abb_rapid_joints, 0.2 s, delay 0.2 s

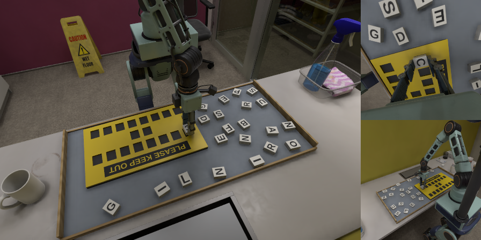R joints 28 43 30 120 -46 29 -53, 439 -15 812, 0 0 -100, 100 1 0, 41. Torso joints 369. Base. Camera 904 -190 1400, -64 20 -74, 33 94 -4
MoveAbsJ [28.2,42.9,30.4,120.5,-45.9,28.6,-53.2], vmax, fine, tool0;
g_MoveTo 40.8;
Set_torso [369.3];
Set_base [0.0,0.0,0.0];

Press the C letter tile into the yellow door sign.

MoveAbsJ [26.7,44.3,28.6,120.2,-47.4,27.0,-51.9], vmax, fine, tool0;
g_MoveTo 29.7;
Set_base [-0.1,0.1,0.0];
